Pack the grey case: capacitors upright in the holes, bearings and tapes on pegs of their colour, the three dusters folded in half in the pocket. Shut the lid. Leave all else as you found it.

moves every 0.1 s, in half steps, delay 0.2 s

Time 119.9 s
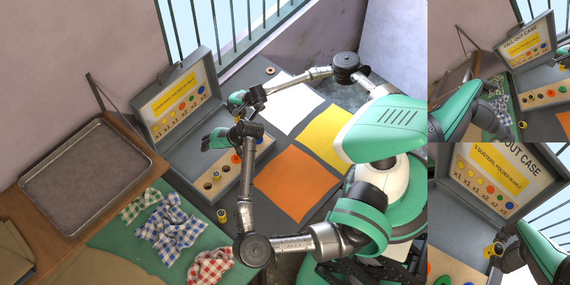C556 R484898548500600500430500571025t515525624i524565626m506565625r490543556l478541551e584845555 L477835470500600499588499452096t515512623i521394624m504394625r487393622l472396602e495821380

R475498425i499494499
R475500425
R477500427
R478500428
R480500427
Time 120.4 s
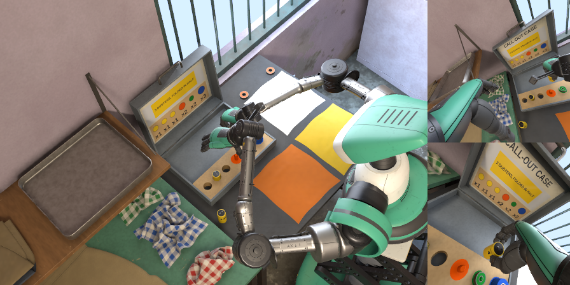C556 R477898528500600500430500571026t515525624i524565626m507565625r490543556l478541551e573846547 L477835470500600499588499452096t515512623i521394624m504394625r487393622l472396602e495821380

R481502425
R482506427
R485512433
R491518454
R495524477
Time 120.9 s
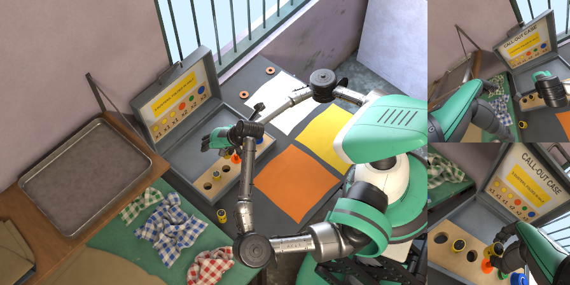C556 R472900509500600500430501571026t515525624i524565626m507565625r490543556l478541551e563847537 L477835470500600499588499452096t515512623i521394624m504394625r487393622l472396602e495821380

R499536493
R500544497
R500528500
hold
hold
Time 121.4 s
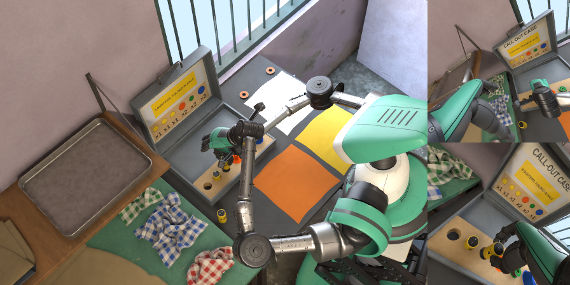C556 R471908506500600500430501571026t515525624i524565626m507565625r490543556l478541551e561851534 L477835470500600499588499452096t515512623i521394624m504394625r487393622l472396602e495821380

hold
R500502500
R499506501
R497510500
R497510500
R500508500
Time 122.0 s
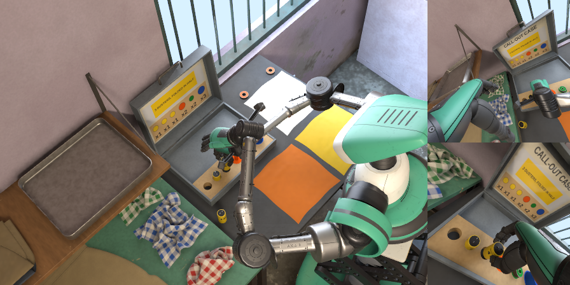C556 R471909506500600500430500571026t515525624i524565626m507565625r490543556l478541551e561851533 L477835470500600499588499452096t515512623i521394624m504394625r487393622l472396602e495821380

R501508499
R501510499
R500510500
R500510500
R500510500
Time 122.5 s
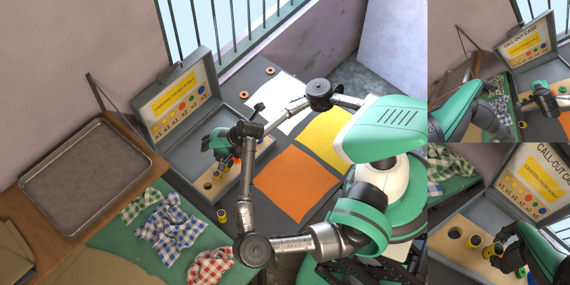C556 R471912506500600500430500571026t515525624i524565626m507565625r490543556l478541551e561852533 L477835470500600499588499452096t515512623i521394624m504394625r487393622l472396602e495821380

R500510500
R500508500
R501510501
R501510501
R500510500
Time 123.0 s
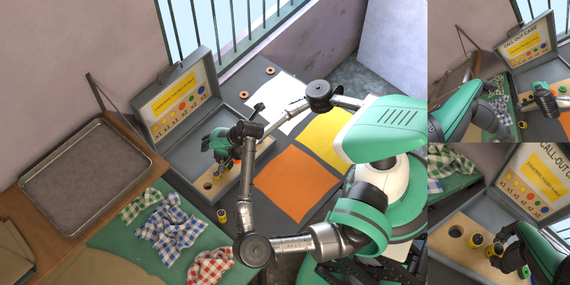C556 R471915506500600500430500571026t515525624i524565626m507565625r490543556l478541551e561853532 L477835470500600499588499452096t515512623i521394624m504394625r487393622l472396602e495821380

R501510499
R501510499
R500510500
R500510500
R500510500
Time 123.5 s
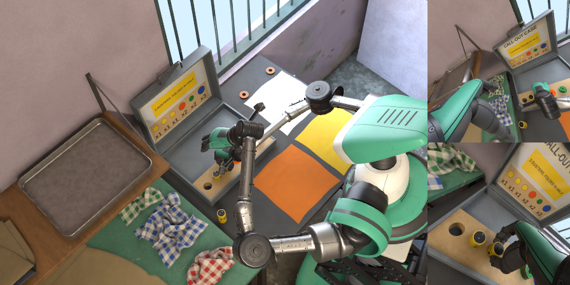C556 R471918506500600500430500571026t515525624i524565626m507565625r490543556l478541551e561855531 L477835470500600499588499452096t515512623i521394624m504394625r487393622l472396602e495821380

R500500500t503511497m499497499
Rt503513497i499493498m499496499
hold
Rt502512497
hold
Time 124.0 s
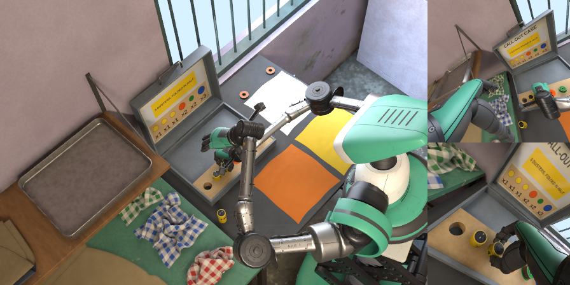C556 R471919506500600500430500571025t516525624i524565626m506565625r490543556l478541551e561855531 L477835470500600499588499452096t515512623i521394624m504394625r487393622l472396602e495821380

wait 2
Rt501505499i499497499m500498500
R503500500501500501500t500499500i500501500m500501500
hold
R500500500t500499500i500502500m500502500
Rt500498500i500502500m500502500
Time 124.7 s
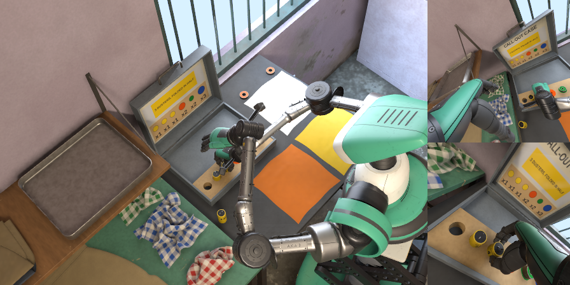C556 R471919506500600500430500571028t516523624i524566626m506566625r490543556l478541551e561855532 L477835470500600499588499452096t515512623i521394624m504394625r487393622l472396602e495821380

Rt500497500i500503500m500504500
Rt500491500i500511500m500509500r500499502l501498502
Rt499487500i500515499m500514500r500498506l500498505
Ri500514499m500513500r500499505
Ri500507500r500499503
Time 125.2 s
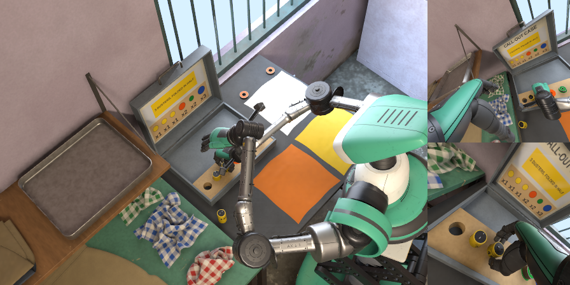C556 R471919506500600500430500571046t516515624i524577626m506576625r490541558l479540553e561855532 L477835470500600499588499452096t515512623i521394624m504394625r487393622l472396602e495821380

Rt500498500r500500502l501500502
Rr500500502
R500492500r500500502l501500502
R500470500r500500502
R500452500r500500502l500500502
R500450500r500500502l500500502
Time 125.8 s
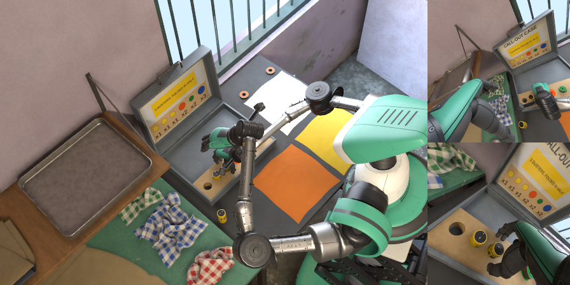C556 R471918506500600500430500571060t515509624i524584626m506584625r490541563l479539557e561854532 L477835470500600499588499452096t515512623i521394624m504394625r487393622l472396602e495821380

R503458503
R504470510r500499501
R507482523
R512488537
R517488555
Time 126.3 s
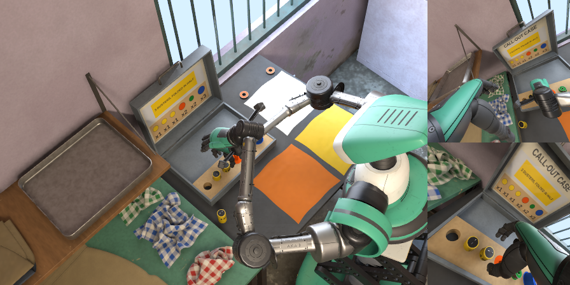C556 R472907508500600500430499571060t515509624i524584626m506584625r490540566l478539559e562849535 L477835470500600499588499452096t515512623i521394624m504394625r487393622l472396602e495821380

R522488572
R526490585
R527492595
R529494601
R530496605
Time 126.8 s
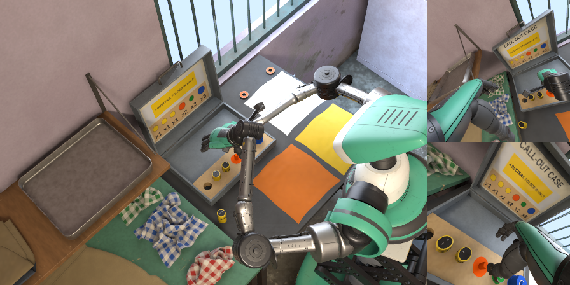C556 R477904525499600500430499571060t515509624i524584626m506584625r490540566l478539559e573847547 L477835470500600499588499452096t515512623i521394624m504394625r487393622l472396602e495821380

R529496603
R524498597m501501500
R521498592
R521502592
R518504594500500500500
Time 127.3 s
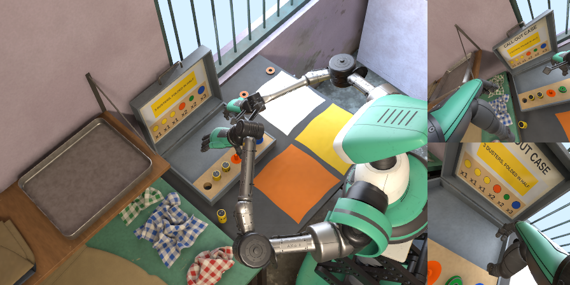C556 R484903552500600500430499571060t515509624i524584626m506584625r490540566l478539559e586845556 L477835470500600499588499452096t515512623i521394624m504394625r487393622l472396602e495821380

R518506594
R518506594
R515510591
R513512586
R512512576
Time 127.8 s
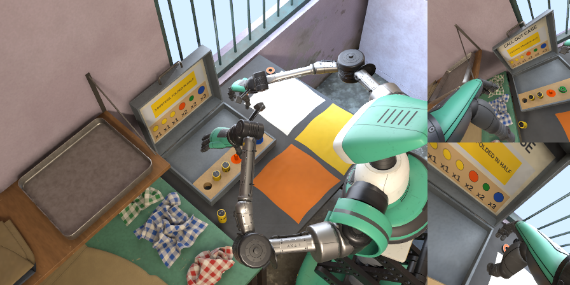C556 R489905578500600500429500571061t515509624i524584626m507585625r490540566l479539559e592845558 L477835470500600499588499452096t515512623i521394624m504394625r487393622l472396602e495821380

R509512567
R507516556
R506518546
R504526534
R503534524
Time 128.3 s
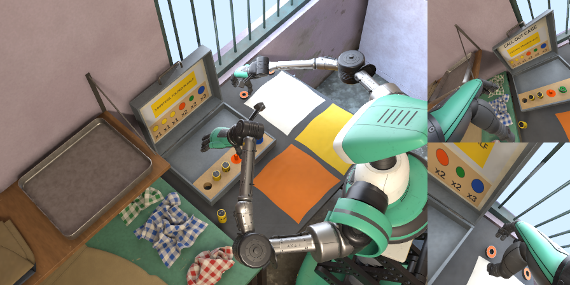C556 R492909596500600500429500571061t515509624i524584626m507585625r490540566l479539559e590847558 L477835470500600499588499452096t515512623i521394624m504394625r487393622l472396602e495821380

R502544517
R502546514
R500528506
hold
R500498500
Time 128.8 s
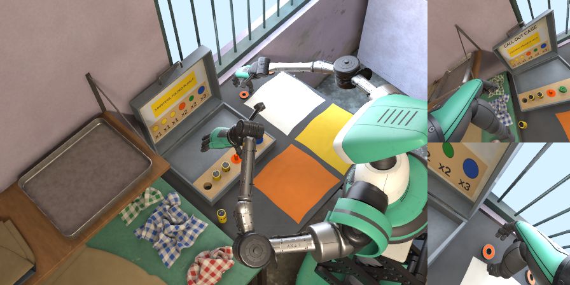C556 R492920602500600500429500571061t515509624i524584626m507585625r490540566l479539559e587851555 L477835470500600499588499452096t515512623i521394624m504394625r487393622l472396602e495821380

hold
R500500500t500504500i500498500m500497500
R499506499t500505500i500496500m500495500
R499512501
R499516501t500503500i499499500m500499500
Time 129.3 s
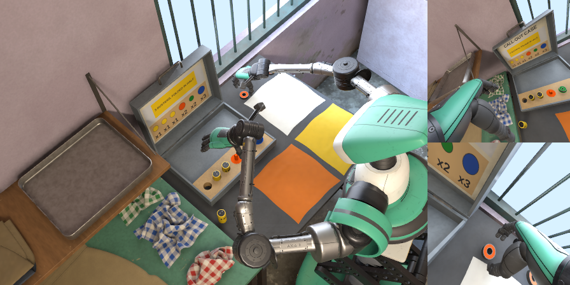C556 R492920602500600500430500571056t515512624i524582626m507582625r490540566l478539559e587852555 L477835470500600499588499452096t515512623i521394624m504394625r487393622l472396602e495821380

R499518501t500508499i499497499m500497499r500500499l500500499
R500518500t500501500i500498500m500499500r500501500l501500500
R500518500t500505500i500496500m500496500r500500499l501500499
R500518500t500496500i500501500m500501500r500500501l500500501
R500514500t500497500i500501500m500501500
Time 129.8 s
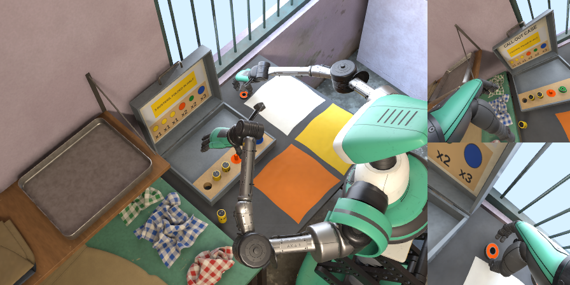C556 R492925602500600500430500571047t515517624i524578626m507578625r490540565l479539559e585854553 L477835470500600499588499452096t515512623i521394624m504394625r487393622l472396602e495821380

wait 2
R500500500
hold
R500504500
R500504500
R501506499
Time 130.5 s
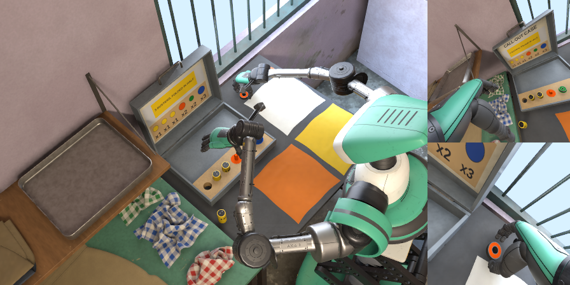C556 R492927602500600500430500571050t515515624i524579626m507579625r490540566l478539560e584855552 L477835470500600499588499452096t515512623i521394624m504394625r487393622l472396602e495821380

R501506499
R500506500
hold
hold
hold
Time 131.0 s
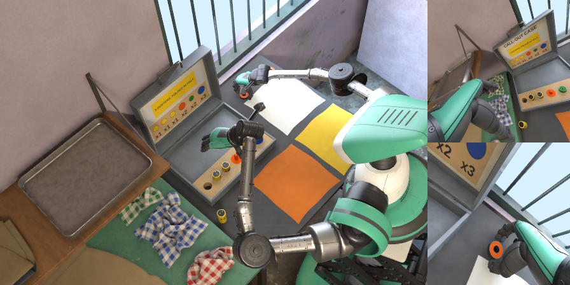C556 R492929602500600500430500571050t515514624i524579626m507579625r490540566l478539560e583856552 L477835470500600499588499452096t515512623i521394624m504394625r487393622l472396602e495821380

Rt500504500i500497500m500497500
Rt500509500i500491500m500492500
Rt500512500i500488500m500488500
Rt500507500i500492500m500492500
Ri500498499m500499499r500500499l501500499
Rt501511498i499495498m499496498r500500497l501500497
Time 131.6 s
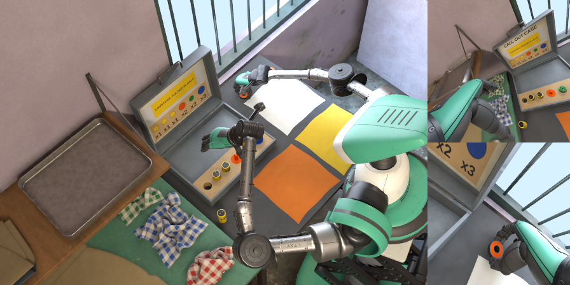C556 R492929602500600500430500571035t515521625i524571626m507571626r490540566l478539560e583856552 L477835470500600499588499452096t515512623i521394624m504394625r487393622l472396602e495821380

Rt501515497i499492498m499494498
Rr500500497l501500497
Rr500500497l501500497
hold
Rr500500497l500500498
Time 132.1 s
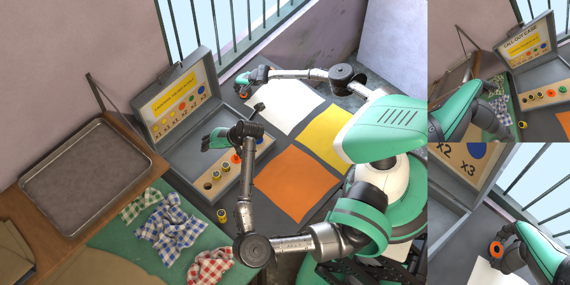C556 R492929602500600500430500571033t515522624i524570625m506570625r490540562l479539556e583856552 L477835470500600499588499452096t515512623i521394624m504394625r487393622l472396602e495821380

Rr500500497l500500498
hold
Rr500501498l500501498
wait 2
R501492499r500501499l500501499
R501486499
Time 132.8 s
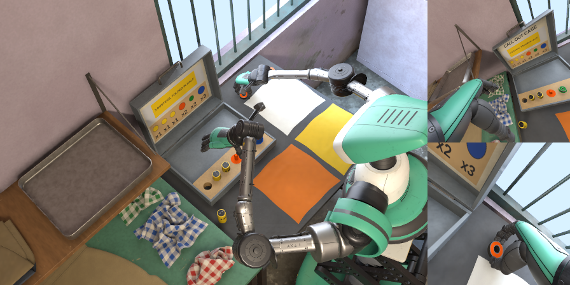C556 R492929602500600500430500571033t515522624i524570625m506570625r490541558l479540552e583856552 L477835470500600499588499452096t515512623i521394624m504394625r487393622l472396602e495821380

R501484501
R500484500r499501499l500501499
R500482500
R500482500
hold
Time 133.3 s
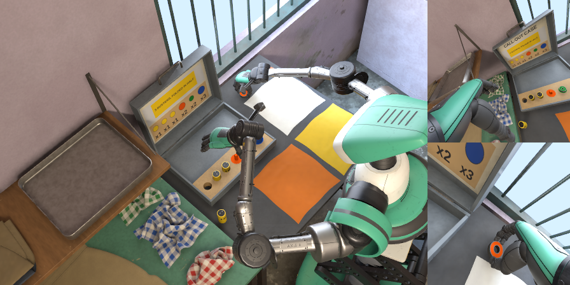C556 R492926602500600500429500571033t515522624i524570625m506570625r490542556l478542551e585854553 L477835470500600499588499452096t515512623i521394624m504394625r487393622l472396602e495821380

hold
hold
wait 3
R500498497
hold
hold
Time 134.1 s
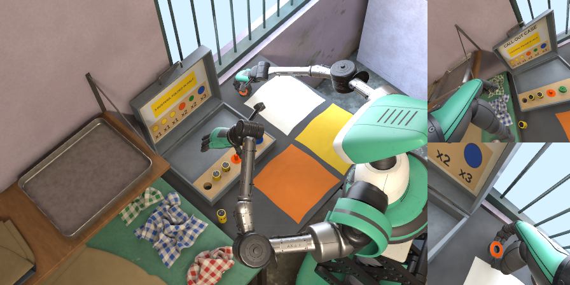C556 R492924602500600500430500571033t515522624i524570625m506570625r490542556l478542551e585853554 L477835470500600499588499452096t515512623i521394624m504394625r487393622l472396602e495821380

hold
R503478500
R506456497
R507448496
R507452493
R509462489
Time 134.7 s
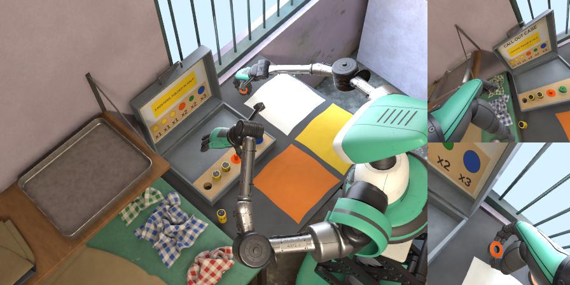C556 R492919602500600500430500571033t515522624i524570625m506570625r490542556l478542551e589850556 L477835470500600499588499452096t515512623i521394624m504394625r487393622l472396602e495821380

R508470482
R504478469
R501478456
R496478439
R492480429
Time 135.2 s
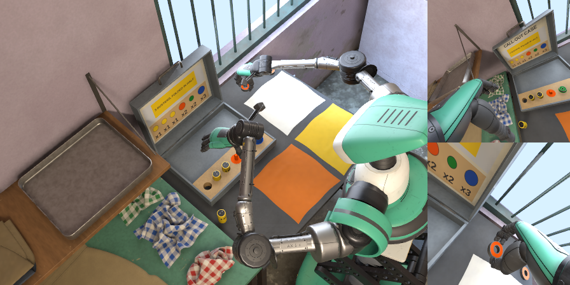C556 R494910596500600500430499571033t515522624i524570625m506570625r490542556l478542551e594847559 L477835470500600499588499452096t515512623i521394624m504394625r487393622l472396602e495821380

R488484419
R487488412
R487490409
R486492410
R487494417
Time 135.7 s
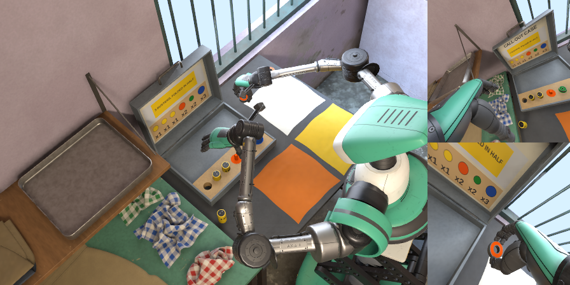C556 R491906575499600501430499571033t515522624i524570625m506570625r490542556l478542551e594846559 L477835470500600499588499452096t515512623i521394624m504394625r487393622l472396602e495821380

R488498422
R490500423
R491500425
R489498426
R489498426
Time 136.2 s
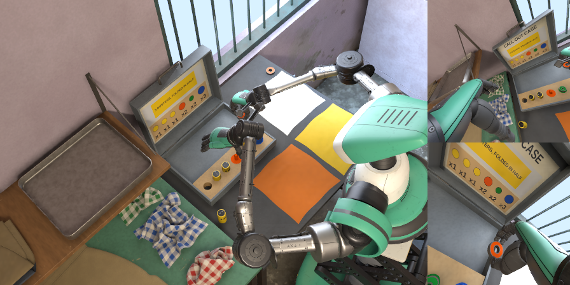C556 R488905554499600500430499571033t515522624i524570625m506570625r490542556l478542551e588847557 L477835470500600499588499452096t515512623i521394624m504394625r487393622l472396602e495821380

R491500427
R489500432
R489498434
R490498436
R490500439
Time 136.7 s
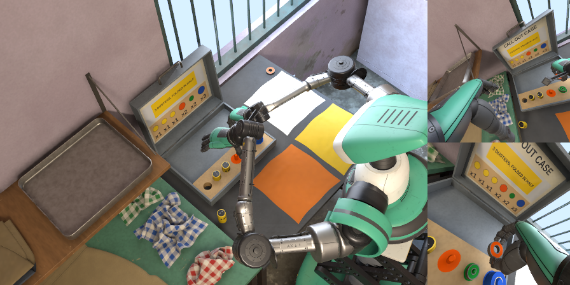C556 R485905534500600500430499571033t515522624i524570625m506570625r490542556l478542551e580848552 L477835470500600499588499452096t515512623i521394624m504394625r487393622l472396602e495821380

R490500441
R491506446
R491516451
R496528471
R499532490
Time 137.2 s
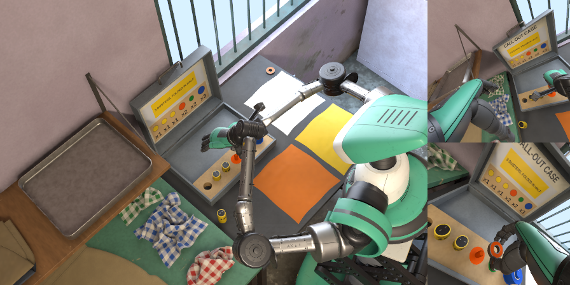C556 R482906519500600500430499571033t515522624i524570625m506570625r490542556l478542551e572849546 L477835470500600499588499452096t515512623i521394624m504394625r487393622l472396602e495821380

R500522500
hold
hold
R501498499
hold
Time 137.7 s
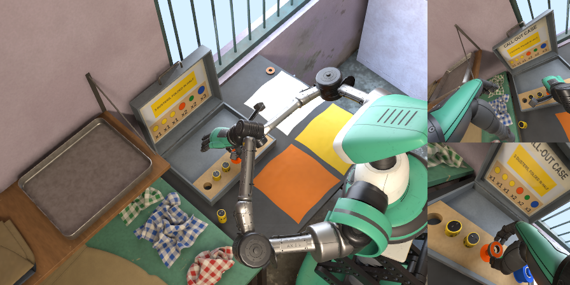C556 R482911516500600500430500571033t515522624i524570625m506570625r490542556l478542551e571851544 L477835470500600499588499452096t515512623i521394624m504394625r487393622l472396602e495821380

hold
R500500500
R500504500
R500506500
R500508500
R500510500
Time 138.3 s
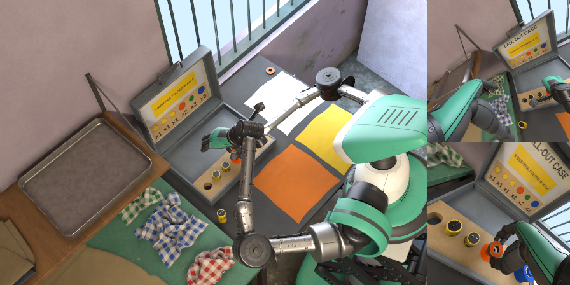C556 R482912516500600500430500571033t515522624i524570625m506570625r490542556l478542551e571852544 L477835470500600499588499452096t515512623i521394624m504394625r487393622l472396602e495821380

R500510500
R501510501
R501508501
R500508503
R499510501
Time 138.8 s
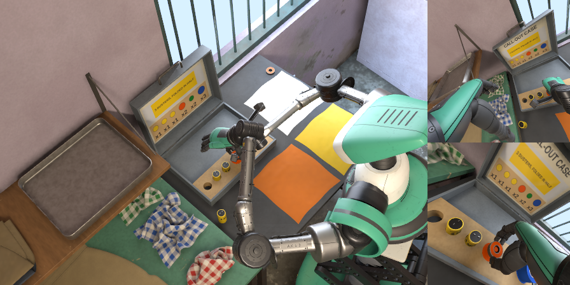C556 R482915516500600500430500571033t515522624i524570625m506570625r490542556l478542551e571853544 L477835470500600499588499452096t515512623i521394624m504394625r487393622l472396602e495821380

R500510500
R501510501
R501510501
R501510501
R500510500
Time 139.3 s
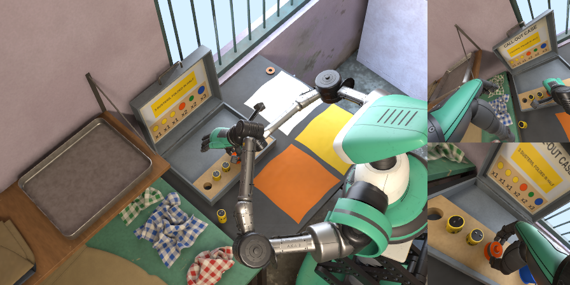C556 R482918516500600500430500571033t515522625i524570625m506570625r490542556l478542551e571854543 L477835470500600499588499452096t515512623i521394624m504394625r487393622l472396602e495821380

R500510500
R500510500
R500510500
R500498500
hold
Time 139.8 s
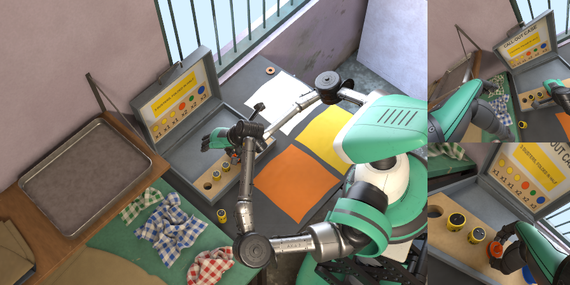C556 R482920516499600500430500571033t515522625i524570625m506570625r490542556l478542551e571855543 L477835470500600499588499452096t515512623i521394624m504394625r487393622l472396602e495821380

hold
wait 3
R501500501t501513497i499494499r500501499
Rt500506499i500497500m500498500r500501500
Rt500499500i500501500m500501500r500499500
Rt500499500r500499500
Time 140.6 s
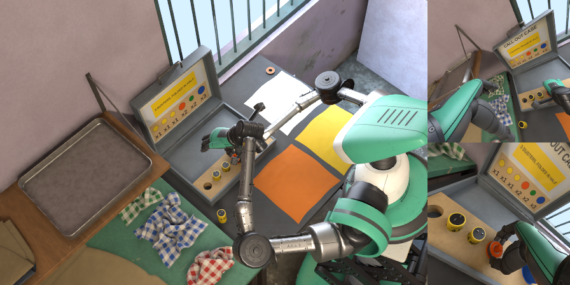C556 R482920516500600500430500571035t515521625i524571626m506571625r490542556l478542551e571855543 L477835470500600499588499452096t515512623i521394624m504394625r487393622l472396602e495821380

Rt500498500i500502500m500502500
R500500500t500498500i500502500m500502500
Rt500496500i500504500m500504500
Rt500493500i500508500m500508500r500499502l501498502
Rr500499506l501498505
Rt500497500r500499505l500499504
Rl500499506
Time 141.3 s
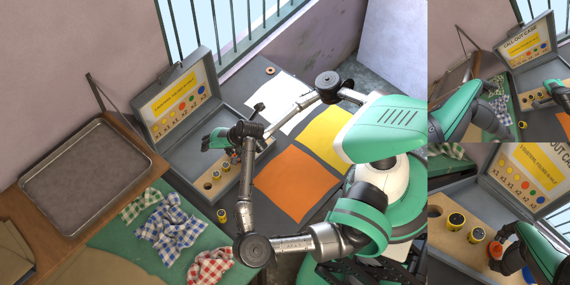C556 R482920516500600500430500571048t515515625i524578626m506577625r490541557l478541552e571855543 L477835470500600499588499452096t515512623i521394624m504394625r487393622l472396602e495821380

R500494500r500501504
R500474500l501499504
R500452500
R501444499r500500502
R501450501r500499501
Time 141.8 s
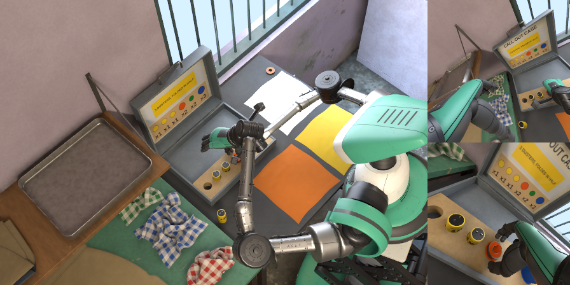C556 R482915516500600500430500571052t515513625i524580626m506580625r490541564l479539559e571853544 L477835470500600499588499452096t515512623i521394624m504394625r487393622l472396602e495821380

R503466506499502499500r500499501
R505478514
R511486530500504500500
R519488548500506500500
R525488564500506500500
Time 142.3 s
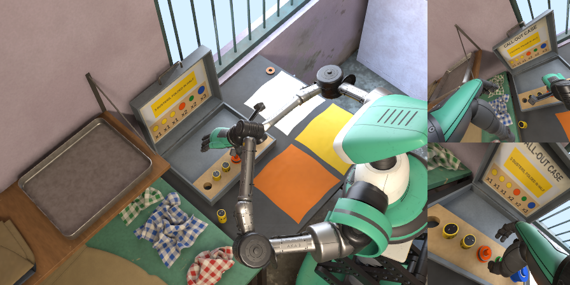C556 R482907518500600500430500572052t515513625i524580626m506580625r490540566l479539560e573849547 L477835470500600499588499452096t515512623i521394624m504394625r487393622l472396602e495821380

R529490576500504500500
R534492588500504500500
R538492595500506500500
R538494598500506500500
R538496598500506500500
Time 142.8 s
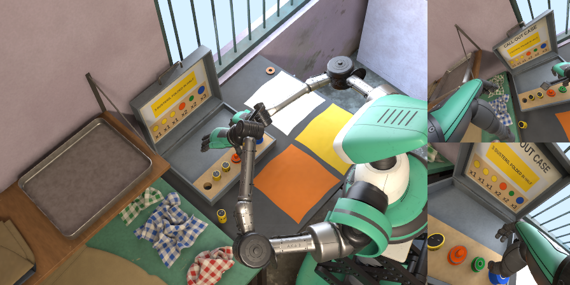C556 R490904538500600500434500575052t515513625i524580626m506580625r490540566l479539560e586846556 L477835470500600499588499452096t515512623i521394624m504394625r487393622l472396602e495821380

R535498595500506500500
R532500589500506500500
R531500585500506500500
R533500587500506500500
R532502589500506500500
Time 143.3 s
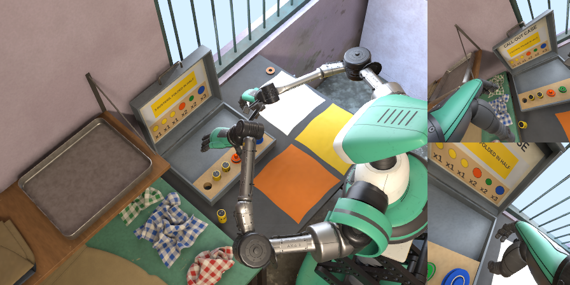C556 R500904564500600500438500579052t515513625i524580626m506580625r490540566l479539560e600845561 L477835470500600499588499452096t515512623i521394624m504394625r487393622l472396602e495821380

R532504589500506500500
R532504589500506500500
R532506589500506500500
R532508589500506500500
R530508586500506500500
